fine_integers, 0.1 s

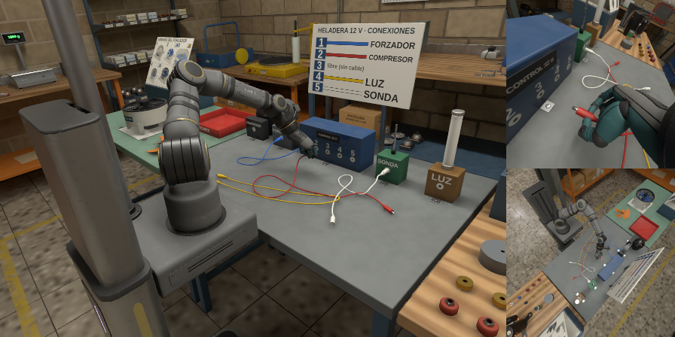R 554 50 63, 38 15 -91, -9 -98 -20, 3, tips 15 27 91, 16 48 92, 6 38 53. Base. Camera -269 -632 573, 57 68 -46, 74 -67 -9
55429,4960,6257,-29044,1862,-5643,309,1502,2740,9062,1568,4812,9208,558,3805,5301,0,0,0

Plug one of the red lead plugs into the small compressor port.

55818,6185,6428,-28910,1181,-5644,0,1578,3189,8903,1638,4366,8979,561,3782,5318,-3,-18,0
